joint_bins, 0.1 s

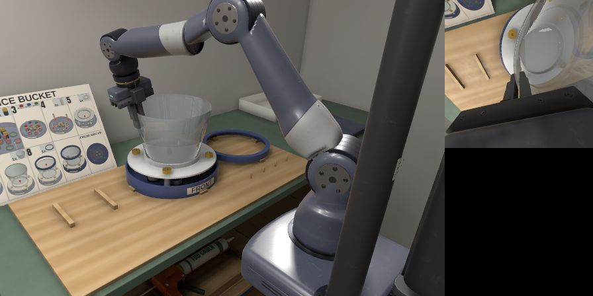R joints -17 48 52 -11 84 18, 610 127 221, 0 -21 -98, 1 -98 21, 6. Torso joints 549. Base. Camera -206 607 583, 64 -64 -42, -69 -72 4

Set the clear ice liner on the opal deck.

129 128 128 129 128 127 52 128 128 128 128
